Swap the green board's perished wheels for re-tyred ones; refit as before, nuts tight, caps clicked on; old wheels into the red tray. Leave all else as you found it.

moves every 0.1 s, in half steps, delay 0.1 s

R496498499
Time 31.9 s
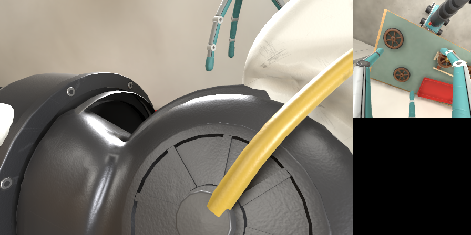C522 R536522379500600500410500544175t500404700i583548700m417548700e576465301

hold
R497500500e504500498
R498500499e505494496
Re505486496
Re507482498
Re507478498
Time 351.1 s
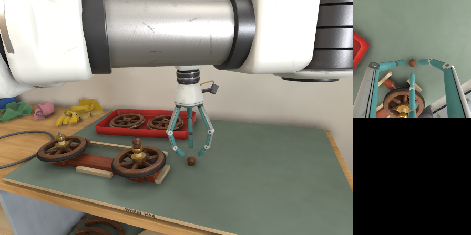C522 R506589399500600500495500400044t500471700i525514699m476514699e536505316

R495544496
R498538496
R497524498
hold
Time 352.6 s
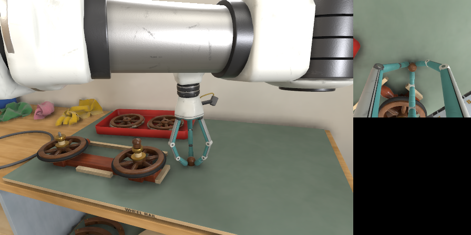C522 R506597399500600500495500400021t500484699i515509698m485509698e536508317

Rt500509497i489494496m511494496
Rt500514495i484491493m516491493
Rt500512496
R497494498
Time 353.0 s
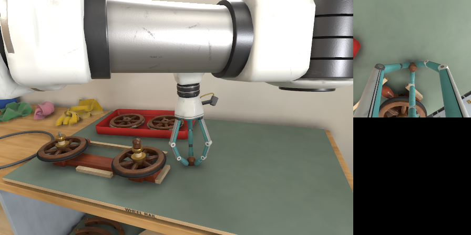C522 R506597399500600500495500400016t500487698i513508699m487508698e536508317

R497488498
R490466500
R479434502
R454412505
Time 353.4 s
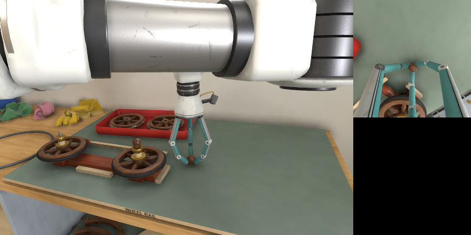C522 R506595399500600500495500400016t500487698i513508699m487507698e536507316

R426406509
R398416514
R382430514e483476562
R374444516e478478573
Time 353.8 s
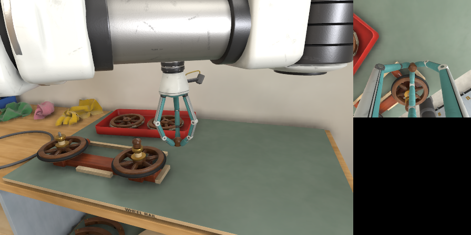C522 R494580401500600501495501400016t500487698i513508699m487507698e535503321

R370454518e471480583
R367462518
R367468518
R365474517
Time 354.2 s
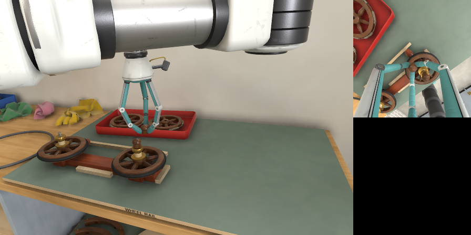C522 R471571404500600500495500400016t500487698i513508699m487507698e529499337

R364480516
R362484517
R362486517
R362490517e417490591
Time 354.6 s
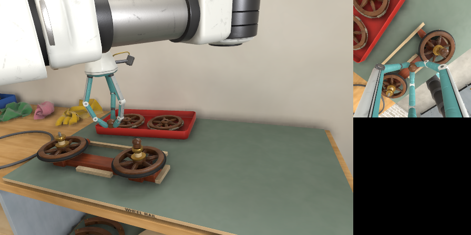C522 R446567407501600500495500400016t500487698i513508699m487507698e518498356

R362494517i484490493m515493494
R368498516
R378504514
R400508510
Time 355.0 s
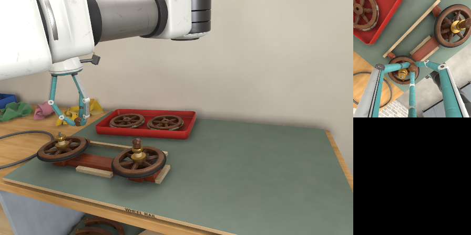C522 R422566410501600500495500400016t500487698i513507699m488508698e501496373

R430512507
R459510505
hold
R494500498
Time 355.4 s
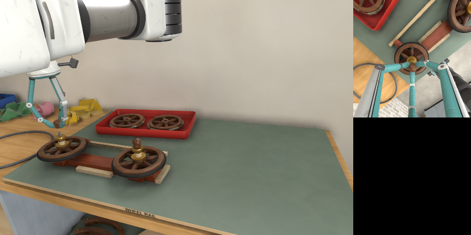C522 R407568412500600500495500400016t500487698i513507699m488508698e490497381

hold
hold
hold
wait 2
Ri483491493m514492495
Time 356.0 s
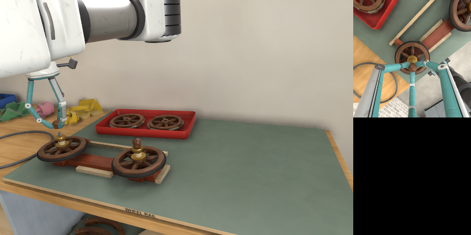C522 R407568412500600500495500400016t500487698i513507699m488508698e490498381

hold
hold
R496502499t500513496i480489492m518491493
R496506499t500514495i479489491m519490492
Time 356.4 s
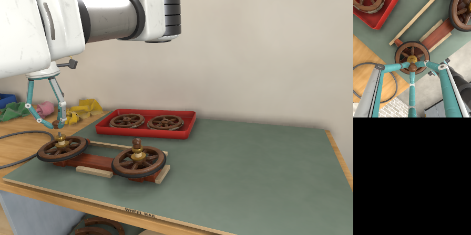C522 R407568412500600500495500400016t500487698i513508699m487508698e490498381

R497510500
R497510500i479488491
R497512500
R496512499
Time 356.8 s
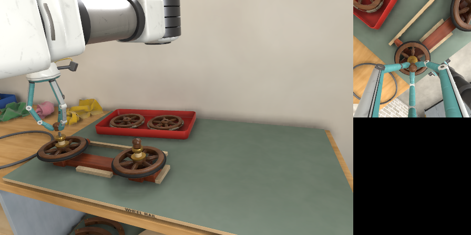C522 R407570412500600500495500400015t500488698i513508699m487508698e489499381

R496512499
R498510499
R498510499
R498512499
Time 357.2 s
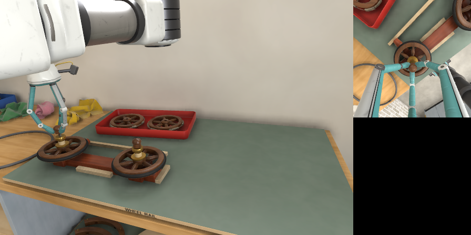C522 R407573413500600500495500400015t500488698i513508699m487508698e489500381

R497512498
R497510498m520491492
R497508498
R498508499
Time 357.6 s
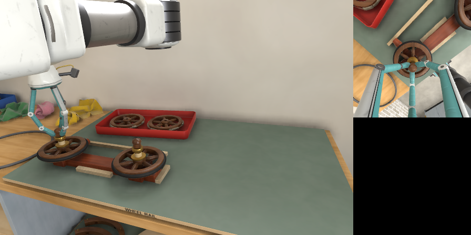C522 R406575412500600500495500400015t500488698i513508699m488508698e489501381

R498510499
R498512499
R498514499
R498514499
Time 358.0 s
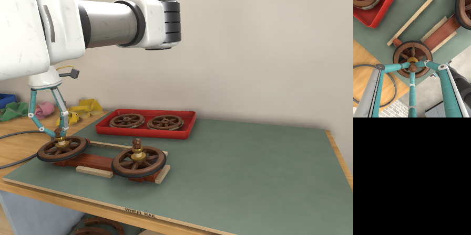C522 R407576412500600500495500400015t500488698i513508698m488508698e489501381

R498516499
hold
R497498500
hold
